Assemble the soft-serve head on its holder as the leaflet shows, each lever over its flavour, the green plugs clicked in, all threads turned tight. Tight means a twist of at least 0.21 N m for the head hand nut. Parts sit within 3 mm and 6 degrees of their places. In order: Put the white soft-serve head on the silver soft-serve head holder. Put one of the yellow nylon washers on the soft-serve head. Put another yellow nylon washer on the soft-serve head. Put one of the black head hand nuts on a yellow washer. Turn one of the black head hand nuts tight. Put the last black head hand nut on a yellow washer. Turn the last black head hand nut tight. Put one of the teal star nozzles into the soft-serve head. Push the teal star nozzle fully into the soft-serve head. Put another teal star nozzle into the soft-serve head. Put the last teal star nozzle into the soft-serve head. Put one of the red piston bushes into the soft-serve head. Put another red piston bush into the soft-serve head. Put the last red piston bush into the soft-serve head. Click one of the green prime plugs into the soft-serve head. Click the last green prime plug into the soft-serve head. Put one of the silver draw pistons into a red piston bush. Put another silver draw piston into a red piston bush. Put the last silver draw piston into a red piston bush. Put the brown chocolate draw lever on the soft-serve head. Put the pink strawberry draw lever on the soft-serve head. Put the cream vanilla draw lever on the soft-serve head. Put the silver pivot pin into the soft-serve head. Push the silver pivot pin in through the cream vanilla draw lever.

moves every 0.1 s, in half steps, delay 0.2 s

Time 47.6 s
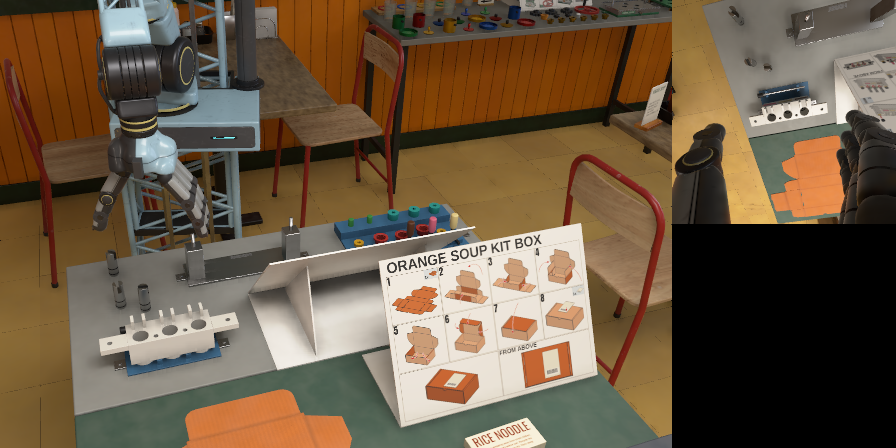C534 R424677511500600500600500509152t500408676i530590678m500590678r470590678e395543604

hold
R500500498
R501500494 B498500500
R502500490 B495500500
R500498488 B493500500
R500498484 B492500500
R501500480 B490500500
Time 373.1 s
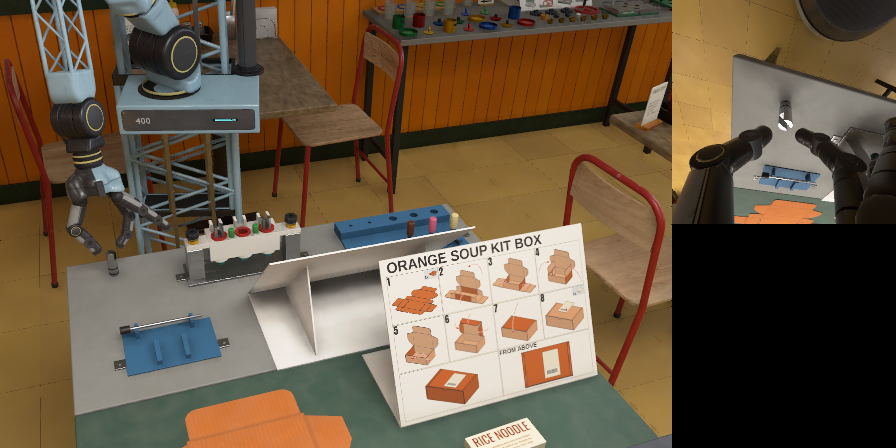C534 R383728563514597479584500554030t500472675i530624657m500525678r470625657e363553619

R500528498
R500518500
hold
hold
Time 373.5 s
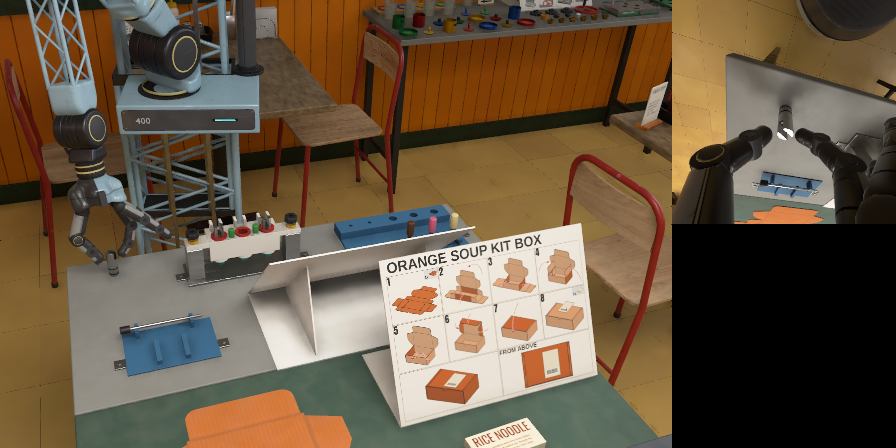C534 R383733562514597479584500554030t500472675i530624657m500525678r470625657e362556614

Rt500501500m500498500
Rt500504500m500495500
hold
Rt500504500m500495500
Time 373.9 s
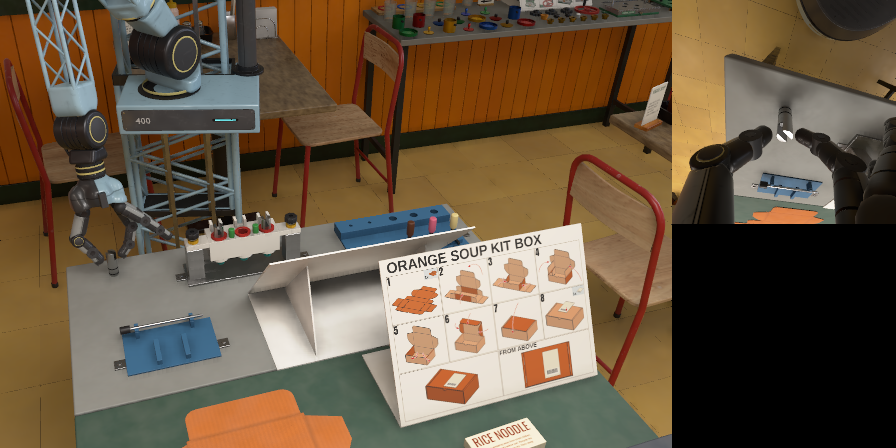C534 R383733562513597479584500554027t500473675i530624657m500524678r470625657e362556614

Rt500504501m500495500
Rt500504501m500495500
Rt500504500m500495500
Rt500502499m500496498
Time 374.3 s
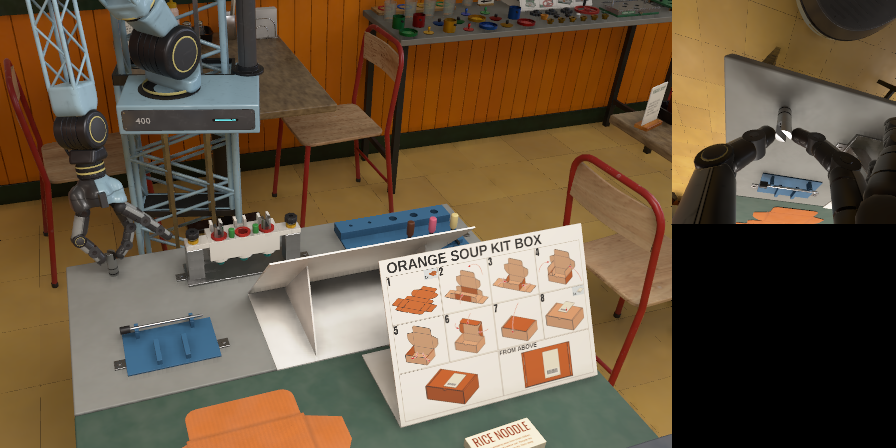C534 R383733562513597479584500554018t500477676i530624657m500519678r470625657e362556614

Rt500506497i500495504m500489495r500495504
Rt500510496i500493506m500483493r500493506
R500496500t500511496i500492506m500483493r500493506
R500476500t500511496i500492506m500483493r500492506
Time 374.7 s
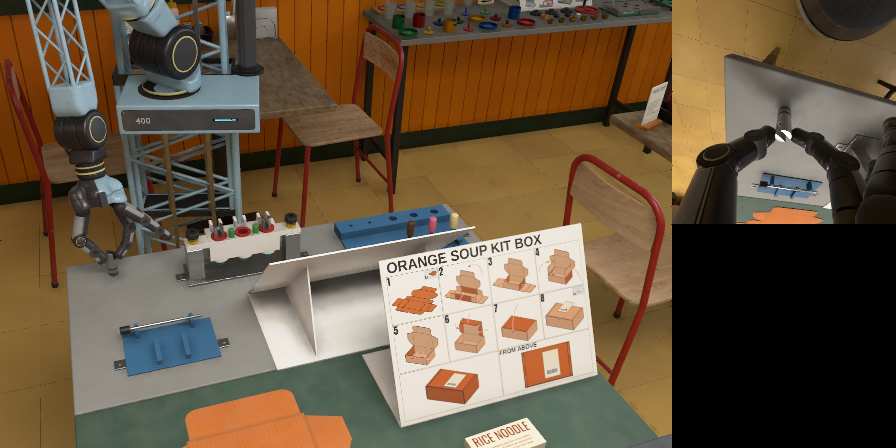C534 R383733562513597479584500553016t500478676i530621660m500517678r470621660e362556614

R506454501500502500500i500492506r500492506
R530434505504510501500i500492505r500492506
R556426507510518500500i500492505r500492505
R572430507512524500500i500492505r500492505e593454551
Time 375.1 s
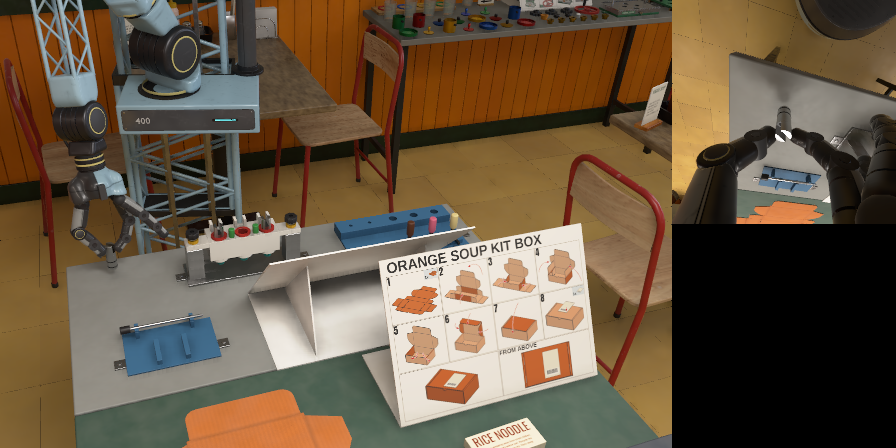C534 R386724563513597479586500551015t500479675i530611667m500517678r470612667e368550622

R574438507512526502500i500492505r500492505e580464547
R573440509514526502500i500492504r500492504e566472545
R577440510514526502500i500492504e558476545
R577442510514526504500i500493503r500496502e556480543
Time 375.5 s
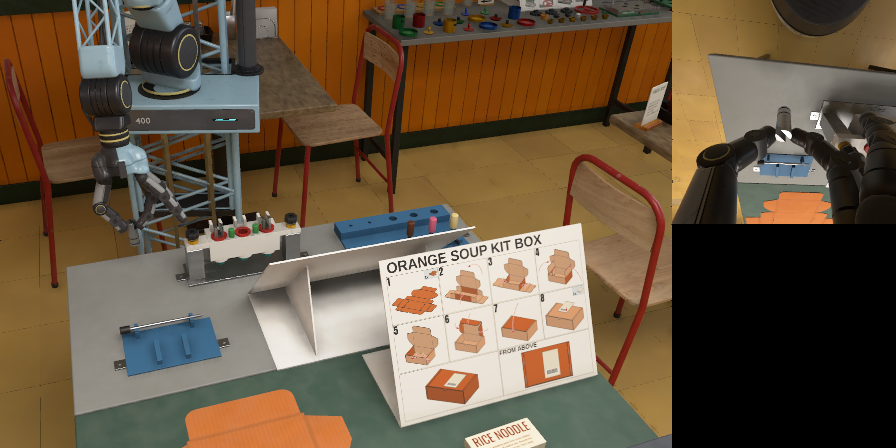C534 R401710565509599486594497533015t500479675i530601673m500517678r470602673e385541632

R576446508512526504500r500496502e553486539
R580448508510528504500
R585452511508530503500
R591458512503530505500
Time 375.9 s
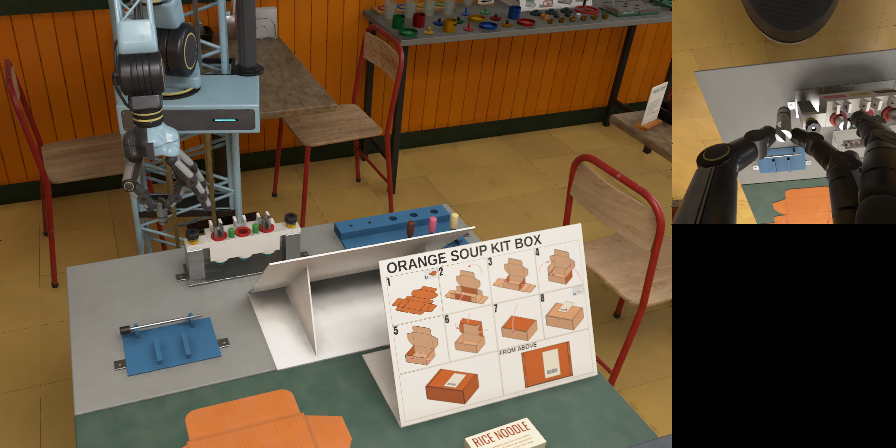C534 R418698567503600492599498513015t500479675i530595676m500517678r470597676e397537642

R591472512499530504500
R587486511495530505500
R575502512489528504500
R565514510486524502500
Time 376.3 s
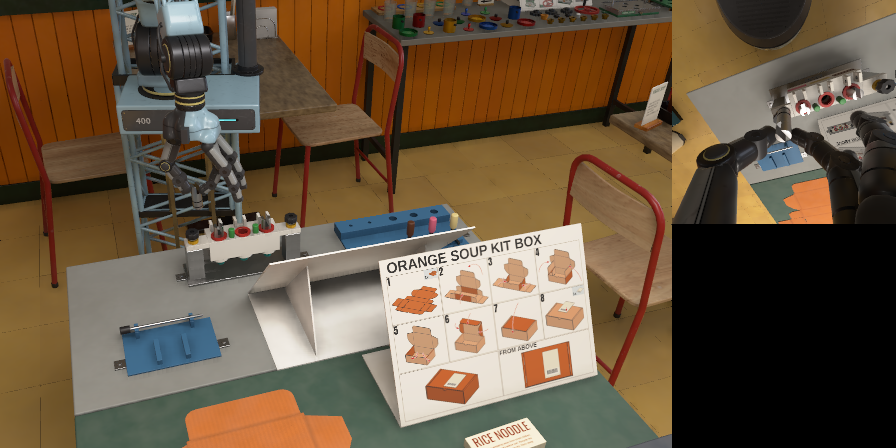C534 R437692570497600492600502490015t500479675i530595676m500517678r470596676e405536646

R557520509486520500500
R551528508486516500500
R547534509486516500500
R541534508488514500500
